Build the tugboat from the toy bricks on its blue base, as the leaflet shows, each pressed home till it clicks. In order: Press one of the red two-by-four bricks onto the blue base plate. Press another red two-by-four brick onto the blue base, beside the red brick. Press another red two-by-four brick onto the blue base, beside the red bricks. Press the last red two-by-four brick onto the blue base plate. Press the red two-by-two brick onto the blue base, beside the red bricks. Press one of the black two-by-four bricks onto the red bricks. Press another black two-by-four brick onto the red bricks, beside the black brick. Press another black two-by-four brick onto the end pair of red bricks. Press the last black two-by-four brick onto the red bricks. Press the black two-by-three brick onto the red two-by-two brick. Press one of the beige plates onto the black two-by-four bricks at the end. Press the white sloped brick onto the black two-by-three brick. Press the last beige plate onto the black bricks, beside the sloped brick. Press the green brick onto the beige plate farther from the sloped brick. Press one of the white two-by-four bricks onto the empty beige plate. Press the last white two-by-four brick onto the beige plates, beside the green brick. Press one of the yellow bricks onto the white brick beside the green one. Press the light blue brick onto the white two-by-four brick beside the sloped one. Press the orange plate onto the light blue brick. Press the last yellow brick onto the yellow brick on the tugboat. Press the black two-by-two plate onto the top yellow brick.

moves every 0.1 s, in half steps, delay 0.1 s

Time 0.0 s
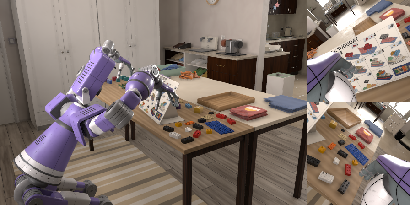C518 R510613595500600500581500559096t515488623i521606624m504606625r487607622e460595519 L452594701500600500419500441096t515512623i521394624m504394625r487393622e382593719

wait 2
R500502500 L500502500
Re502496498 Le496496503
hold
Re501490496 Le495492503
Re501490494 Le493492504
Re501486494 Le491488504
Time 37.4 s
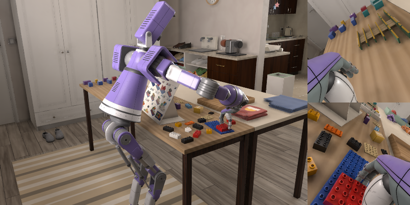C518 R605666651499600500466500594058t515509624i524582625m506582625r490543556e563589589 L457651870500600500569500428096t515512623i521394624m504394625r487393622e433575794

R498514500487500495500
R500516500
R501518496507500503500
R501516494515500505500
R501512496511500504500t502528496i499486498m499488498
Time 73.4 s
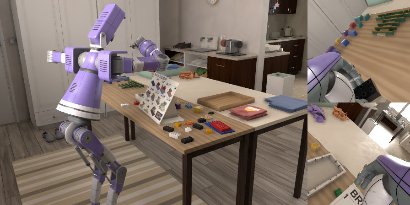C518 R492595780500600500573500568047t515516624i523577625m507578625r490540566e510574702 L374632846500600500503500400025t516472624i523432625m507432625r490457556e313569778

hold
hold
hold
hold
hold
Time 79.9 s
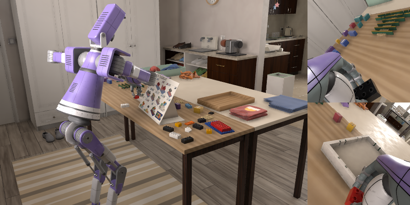C518 R462648791500600501571499570025t515526624i524566625m507567625r490540560e492599714 L373632846500600500503500400026t515473624i524432625m506432625r490457556e313569778

R520384467498492500500t503528490i498486496m499486495r500501497e544446485
R523386465500492500500t503526491m499487495e543446481
R530392459498494500500t503525492i498487496m500488495r500501498e542448475
R536392456498496500500t503524492e541448471
R541400451r500502499e543440463
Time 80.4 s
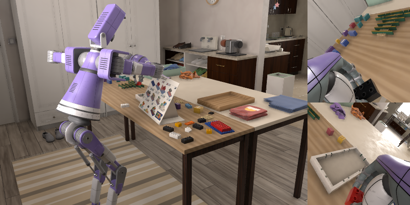C518 R469618781500600501567500575026t515526624i524567625m507567625r490542556e503585708 L373632846500600500503500400026t515473624i524432625m506432625r490457556e313569777

R548408443m499488496e549424449
R558414435500502500500e551412432
R563424428498504500500t502527491m499487495e549416419
R568434425498506500500e543432410
R572440422498508500500e536454405
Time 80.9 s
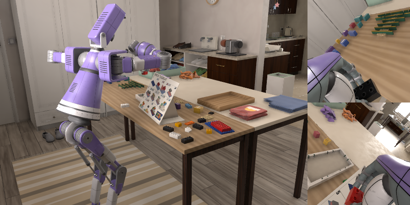C518 R484597764500600501568499573026t515526624i524567625m506567625r490544555e516566690 L373632846500600500503500400026t515473624i524432625m506432625r490457556e313569778

R578448421498508500500e529476402
R582452420500508500500e522484398
R584464420500508500500e515492395
R586470421498508500500e508496398
R588480423498508500500e502506400
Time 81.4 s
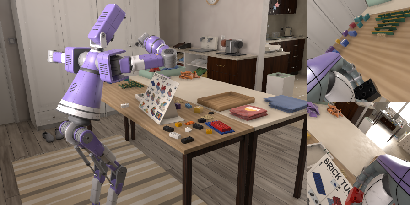C518 R505586743500600500573499568026t514526624i524567625m506567625r490544555e521562663 L373632846500600500503500400026t515473624i524432625m506432625r490457556e313569777

R592488422500508500500e495510395
R595500423500510500500e488512402
R588508431498508500500e485512415
R557508458
R521502485500502498500
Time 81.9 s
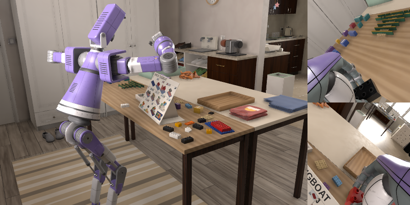C518 R526586725500600500577500563026t514526624i524567625m506567625r490544555e518565640 L373632846500600500503500400026t515473624i524432625m506432625r490457556e313569777

hold
hold
hold
hold
R539510472500504500500
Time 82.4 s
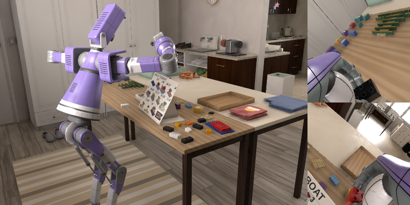C518 R527586725501600500578500563026t514526624i524567625m506567625r490544555e518565640 L373632846500600500503500400026t515473624i524432625m506432625r490457556e313569778

R579520445500508500500
R598528431500508500500
R598532433500508500500
R597536437500510500500
R596540439500510500500
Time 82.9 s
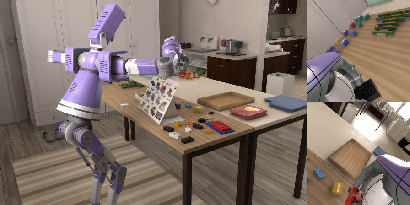C518 R550593709500600500582500557026t514526624i524567625m506567625r490544555e513568626 L373632846500600500503500400026t515473624i524432625m506432625r490457556e313569777

R594542442502510500500
R596550441502510498500
R587562445500510498500
R575572448500510498500
R567584449500510498500
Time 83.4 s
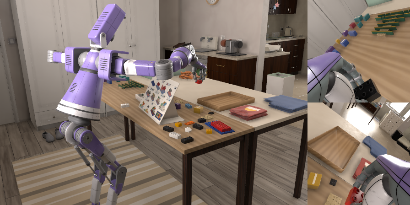C518 R574607695500600500587500550026t514526624i524567625m506567625r490544555e510571621 L373632846500600500503500400026t515473624i524432625m506432625r490457556e313569777

R559594451500510500500
R548598455500510500500
R541604459502510498500e500512500
R535608462502510498500e501512504
R529606463500510498500
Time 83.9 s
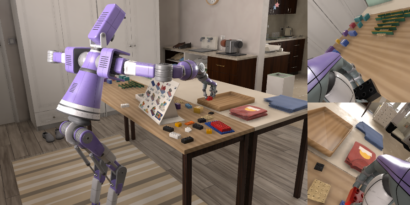C518 R587634682500600500591500542026t514526624i524567625m506567625r490544555e510575621 L373632846500600500503500400026t515473624i524432625m506432625r490457556e313569778

R524608467500510500500
R521602473500508500500
R515584483
R506564491500502498500
R502534498
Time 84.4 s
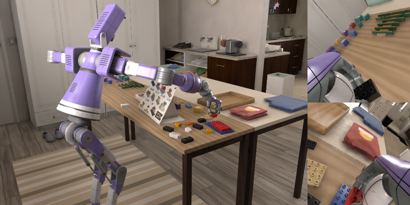C518 R591657676500600500593500537026t514526624i524567625m506567625r490544555e512582626 L373632846500600500503500400026t515473624i524432625m506432625r490457556e313569777

R500512500
Lt505471489
hold
hold
R500500500
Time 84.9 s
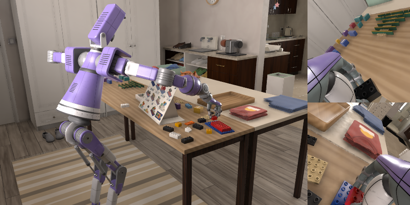C518 R591659676501600500593499537026t514526624i524567625m506567625r490544555e512582627 L373632846500600500503500400026t517473624i524432625m506433625r490457556e313569777

hold
hold
R498502502 Lt502470489i498516495
R499504504500502502500
R499508504
R500508502
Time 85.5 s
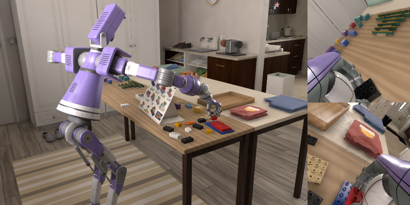C518 R591660676500600500593500536026t514526624i524567625m506567625r490544555e512583627 L373632846500600500503500400025t517473624i524432625m506433625r490457556e313569777

R498514500
R500518498 Lt501471489i498515495
R500518498
R502514498
R500512500
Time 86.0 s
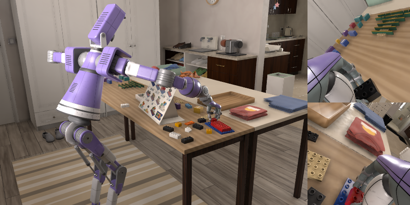C518 R591664676500600500593500536026t514526624i524567625m506567625r490544555e513584628 L373632846500600500503500400026t516473624i524433625m506433625r490457556e313569778

R500508500
R500506500 Lt502470489
R500508498
R500512498502500502500
R502516498505500503500
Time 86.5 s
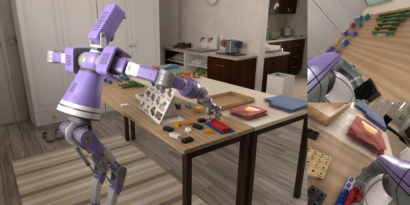C518 R591665676500600501593500536026t514526624i523566625m506566625r490544555e513585629 L373632846500600500503500400025t516473624i524433625m506433625r490457556e313569777

R502520498507500505500
R501522496509500506500t503528491m499487495
R499522496507500505500t503530490i499487497m499487495
Rt504533488i498484495m500486495
R498518498496500499500t504534487
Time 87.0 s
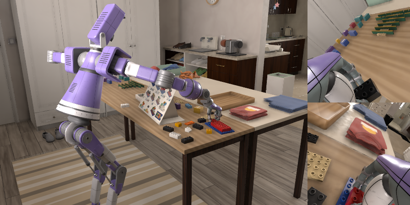C518 R591666676498600507593499536025t515525624i524566625m506565624r490544555e513586629 L373632846500600500503500400025t516473624i524433625m506433625r490457556e313569778

R498514500489500496500
R498512500489500496500t504533488
R500510500491500498500
Rt503532489
Rt503530490i498485496 Lt501470489
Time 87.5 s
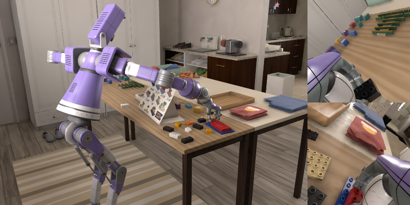C518 R591665676501600501594499535025t515525624i524566625m507566625r490544555e513585629 L373632846500600500503500400025t516473624i524433625m506433625r490457556e313569778

R500510498498498500500
Rt503529490i498486496m499487495
Rt503528491i498487496m499488496
R500508498t502527492
R500500498t502526492
R500492498i499488496
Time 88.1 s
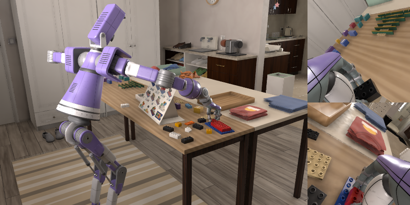C518 R591665676501600500593499536026t515525624i523566625m507566625r490544555e513585629 L373632846500600500503500400025t515473624i524433625m506433625r490457556e313569777

R500492498t503525492m499488495
R500494500
hold
Rt503526492i498487496
Rt503527491m499487495
hold
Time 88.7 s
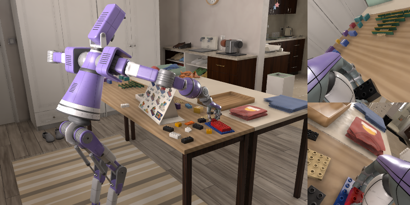C518 R591664676501600500593500536026t515525624i524566625m506566625r490544555e513585628 L373632846500600500503500400025t515473624i524433625m506433625r490457556e313569777

R502500502500502502500
R502504502
R502506500
R500508498
R500508500
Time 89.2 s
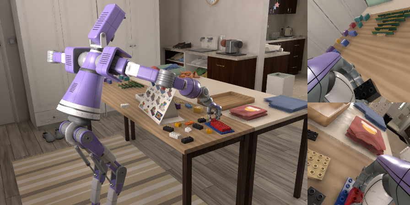C518 R592665676500600500594500535026t515525624i524566625m506566625r490544555e513585629 L373632846500600500503500400025t515473624i524433625m506433625r490457556e313569777

R500512500502500502500
R500516500505500503500
R500518498507500505500
R500520498509500504500e504504507
R500518498507500505500
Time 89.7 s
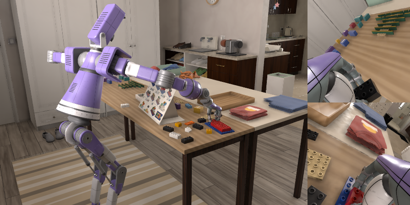C518 R592666676498600504594500535026t514525624i524566625m506565625r490544555e513586630 L373632846500600500503500400025t515473624i524433625m506433625r490457556e313569778

R500514498t504530490i498487496m500487495
R498510500496500499500t504532489i498486496m500486495
R498506500491500496500
R498504502491500496500
R498504502493500497500
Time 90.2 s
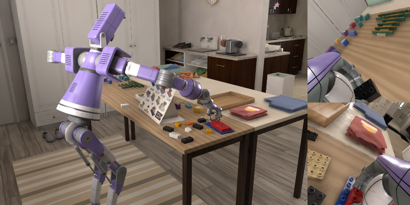C518 R592666676499600503594500535026t515525624i524565625m507565625r490544555e513585630 L373632846500600500503500400025t515473624i524433625m506433625r490457556e313569778

R500504502496500499500
R500504500t503530490m499486494
Rt503529490i498487496m499487494
Rt503528491
Rt502521494i499490497m499490496
Rt501507499i500497499m500497499
R498502500t500499500i500501500m500501500
R498500500t500499500i500501500m500501500
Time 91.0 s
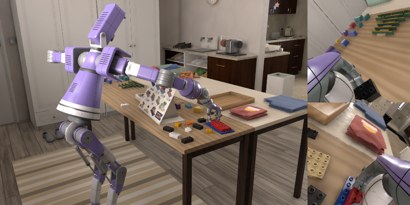C518 R592666676500600501594500535027t515524625i524566625m507566625r490544555e513585630 L373632846500600500503500400025t515473624i524433625m506433625r490457556e313569778

R500498500t500498500i500502500m500501500
R500482500t500498500i500502500m500502500
R498464500500496500500t500495500i500506500m500506500r500499502
R488452500500482500500t500494500i500508500m500508500r500499505
R476450501500466500500t500496500r500499505
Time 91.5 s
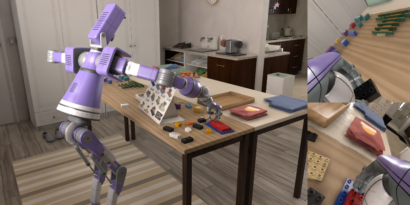C518 R591661676500600500593500537037t514519625i524572625m507571625r490543557e512582627 L373632846500600500503500400025t515473624i524433625m506433625r490457556e313569778

R464456501500452500500t500499500r500499505
R453470501500446500500r500499505
R445480501500442500500r500499504
R444486503502442502500r500499503
R443494501500442502500
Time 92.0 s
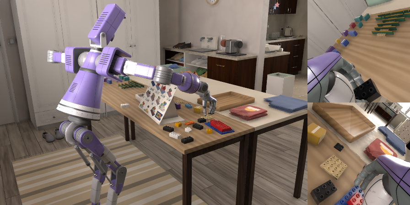C518 R580652676501600500567500574044t514517625i524576625m507576625r490541565e508577618 L373632846500600500503500400025t515473624i524433625m506433625r490457556e313569778

R441498502500442502500
R441498502500444502500
R442500504500442502500
R444500503500442502500
R441500502500442502500
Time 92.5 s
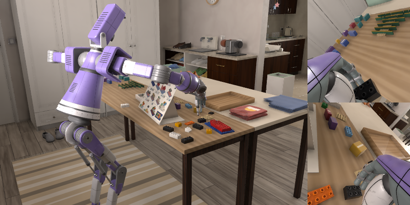C518 R565651677500600500521500598044t514517625i524576625m507576625r490541566e506575615 L373632846500600500503500400025t515473624i524433625m506433625r490457556e313569778

R441498502500442500500
R441500502500444500500
R445500501500454502500
R453500501500468502500
R470500502498482502500
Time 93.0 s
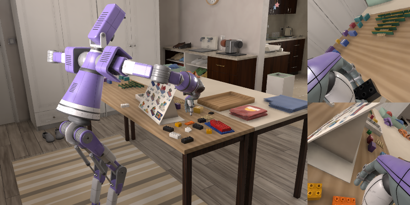C518 R550651678501600500474500597044t514517625i524576625m507576625r490541566e506575614 L373632846500600500503500400025t515473624i524433625m506433625r490457556e313569778

hold
hold
R500500500500500500500
R500500500
hold
B500499500
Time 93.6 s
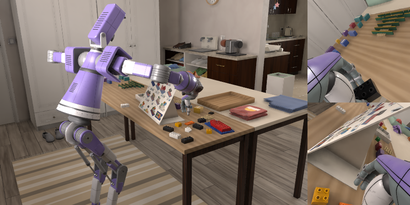C518 R547651678500600500469500595044t514517625i524576625m507576625r490541566e506575614 L373632846500600500503500400025t515473624i524433625m506433625r490457556e313569778

B499496499
B499493498
B498491497
B498489496
B497486496
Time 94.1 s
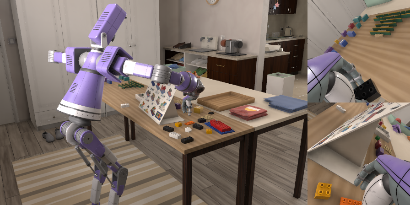C518 R549651674500600500470500595044t514517625i524576625m507576625r490541566e507575610 L377632844500600500502500400025t515473624i524433625m506433625r490457556e316569775

B497483495
B496481494
B496479493
B496476493
B495474492
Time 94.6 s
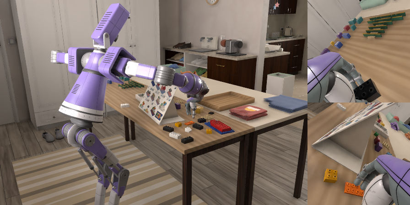C518 R555651662500600500472500596044t514517625i524576625m507576625r490541566e512575599 L386632835500600500500500400025t515473624i524433625m506433625r490457556e324569768

B494472492
B494471491
B494469491
B494467490
B493465489
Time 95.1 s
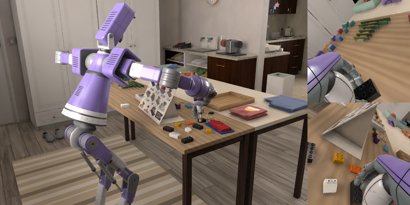C518 R563651643500600500475500597044t514517625i524576625m507576625r490541566e518575582 L400632822500600500496500400025t515473624i524433625m506433625r490457556e336569757

B493464488
B493463489
B493462489
B492461488
B492460487
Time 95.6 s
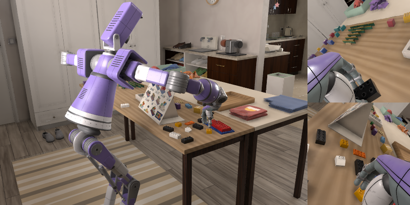C518 R573651620500600500479500598044t514517625i524576625m507576625r490541566e525575560 L418632806500600500492500400025t515473624i524433625m506433625r490457556e351569743

B492459488
B492459488
B491459487
B491459487
B492459488
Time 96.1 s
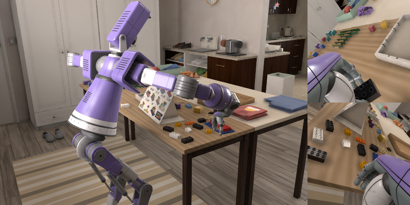C518 R582651593500600500484500599044t514517625i524576625m507576625r490541566e531575536 L436632786500600500487500401025t515473624i524433625m506433625r490457556e366569727

B492459488
B492460488
B492460487
B492461488
B493462488
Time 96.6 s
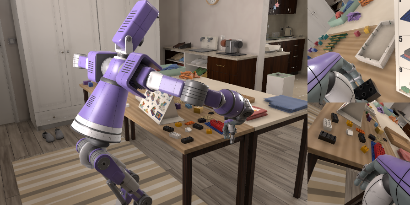C518 R590651566500600500488500599044t514517625i524576625m507576625r490541566e537575512 L453632766500600500483500401025t515473624i524433625m506433625r490457556e380569710

B493463489
B493465489
B493467490
B494468490
B494469491
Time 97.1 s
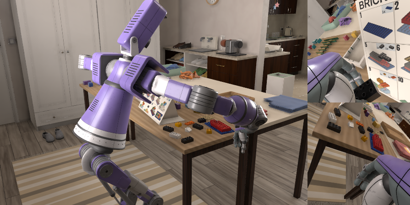C518 R596651543500600500492500600044t514517625i524576625m507576625r490541566e540575491 L466632748500600500479500402025t515473624i524433625m506433625r490457556e392569695

B494470491
B495473492
B495475492
B496477493
B496479493
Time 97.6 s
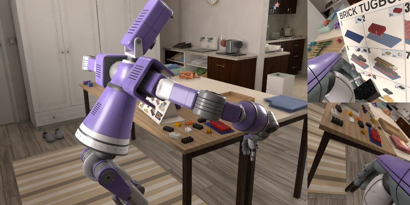C518 R600651526500600500495500600044t514517625i524576625m507576625r490541566e543575475 L476632734500600500476500403025t515473624i524433625m506433625r490457556e400569684

B496482494
B497485495
B498487496
B498489497
B498491498
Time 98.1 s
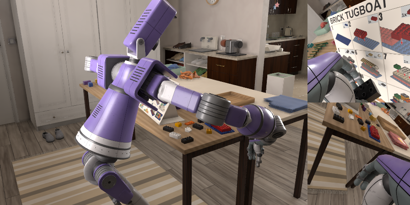C518 R602651516500600500497500600044t514517625i524576625m507576625r490541566e544575466 L482632726500600500474500403025t515473624i524433625m506433625r490457556e405569677

B499494499
hold
hold
hold
hold
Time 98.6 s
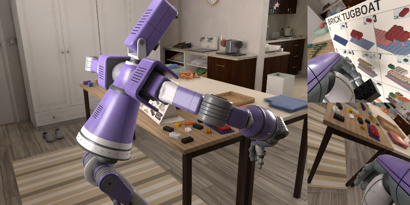C518 R602651514500600500497500600044t514517625i524576625m507576625r490541566e544575464 L483632725500600500474500403025t515473624i524433625m506433625r490457556e406569676

hold
hold
hold
L510486488500504500500
L521470473500508500500
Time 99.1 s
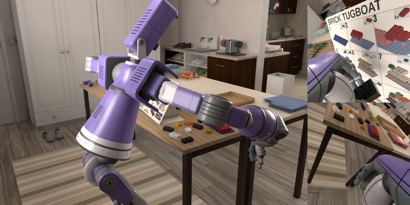C518 R602651514500600500497500600044t514517625i524576625m507576625r490541566e544575464 L484631724500600500473500404025t515473624i524433625m506433625r490457556e406569676

L539458451500512500500
L554456434500518500500
L566454423500524500500
L569450418498526500500
L573444416498528500500
